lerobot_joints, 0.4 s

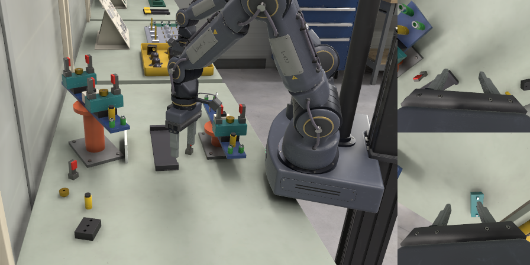R joints -9 48 -41 74 12 60 83, 552 -359 971, 0 0 -100, 95 -32 0, 62. L joints 8 24 13 118 -36 46 16, 392 211 972, 0 0 -100, 25 97 0, 74. Torso joints 577. Base. Camera 111 1197 1536, 21 -87 -45, -97 -26 4
{"right_j1.pos": -8.6, "right_j2.pos": 47.9, "right_j3.pos": -41.3, "right_j4.pos": 73.9, "right_j5.pos": 12.1, "right_j6.pos": 59.6, "right_j7.pos": 83.4, "right_grip.pos": 56, "left_j1.pos": 8.2, "left_j2.pos": 23.9, "left_j3.pos": 12.9, "left_j4.pos": 117.7, "left_j5.pos": -36.0, "left_j6.pos": 46.3, "left_j7.pos": 16.4, "left_grip.pos": 67, "t1.pos": 577.1, "forward.pos": 0.0, "left.pos": 0.0, "turn_left.pos": 0.0}

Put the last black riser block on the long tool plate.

{"right_j1.pos": -8.7, "right_j2.pos": 47.8, "right_j3.pos": -41.3, "right_j4.pos": 74.0, "right_j5.pos": 12.1, "right_j6.pos": 59.5, "right_j7.pos": 83.4, "right_grip.pos": 56, "left_j1.pos": 8.2, "left_j2.pos": 23.8, "left_j3.pos": 12.9, "left_j4.pos": 117.8, "left_j5.pos": -36.0, "left_j6.pos": 46.2, "left_j7.pos": 16.4, "left_grip.pos": 67, "t1.pos": 577.1, "forward.pos": 5.9, "left.pos": 26.5, "turn_left.pos": -5.6}
